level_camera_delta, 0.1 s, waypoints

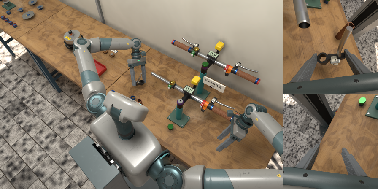R 298 1108 444, -47 86 -19, 31 36 88, 71. L -125 1183 923, 4 76 -65, -67 -46 -58, 84. Base. Camera 1279, -8 82 57, 100 9 0

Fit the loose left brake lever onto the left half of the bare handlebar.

R500500500500500500500 L501492505500479512490 B500500500
